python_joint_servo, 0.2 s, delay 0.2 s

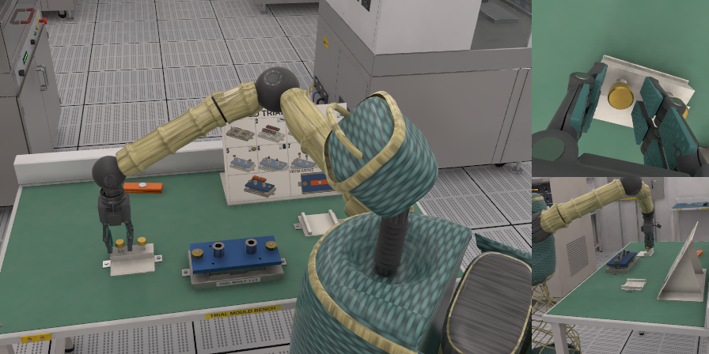R joints 114 27 51 89 -65 -64 97, 823 -117 58, -1 1 -100, -74 -67 0, 40. Torso joints 614. Base. Camera -134 755 1122, 41 -72 -56, -86 -51 3
arm.servo_j([1.987, 0.470, 0.887, 1.561, -1.142, -1.125, 1.698])
arm.gripper.move(0.040)
torso.move(0.614)
base.move(0.000, 0.000, 0.000)

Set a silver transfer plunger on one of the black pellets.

arm.servo_j([1.980, 0.477, 0.901, 1.563, -1.153, -1.134, 1.703])
arm.gripper.move(0.000)
